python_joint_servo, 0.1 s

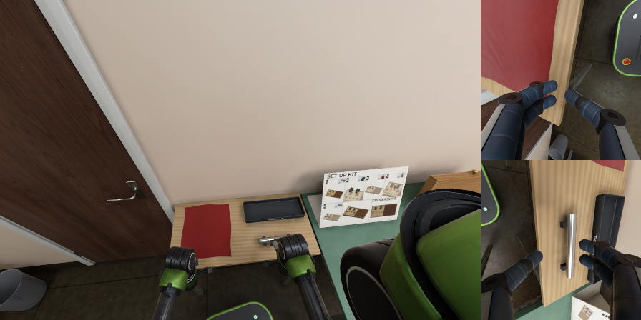R joints 4 -33 123 0 -99 0, 298 -235 968, 51 -4 -86, 85 -7 51, 50, tips 0 -34 145, 12 33 146, -12 33 146. L joints -25 -17 106 5 -104 17, 349 107 921, 41 -6 -91, -90 12 -41, 10, tips 0 14 145, 12 -13 147, -12 -13 147. Torso joints 825. Base. Camera 98 -19 1829, 64 -19 -75, -29 -96 0
right.servo_j([0.076, -0.578, 2.149, 0.004, -1.732, -0.001])
right.gripper.move(0.050)
right.move_thumb(0.000, -0.034, 0.145)
right.move_index(0.012, 0.033, 0.146)
right.move_middle(-0.012, 0.033, 0.146)
left.servo_j([-0.428, -0.291, 1.844, 0.079, -1.819, 0.301])
left.gripper.move(0.010)
left.move_thumb(0.000, 0.014, 0.145)
left.move_index(0.012, -0.013, 0.147)
left.move_middle(-0.012, -0.013, 0.147)
torso.move(0.825)
base.move(0.000, 0.000, 0.000)

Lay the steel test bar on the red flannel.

right.servo_j([0.075, -0.593, 2.161, 0.005, -1.725, -0.001])
left.servo_j([-0.434, -0.303, 1.858, 0.079, -1.818, 0.307])
left.move_thumb(0.000, 0.014, 0.146)
left.move_index(0.012, -0.013, 0.146)
left.move_middle(-0.012, -0.013, 0.146)
base.move(0.045, -0.015, -0.036)
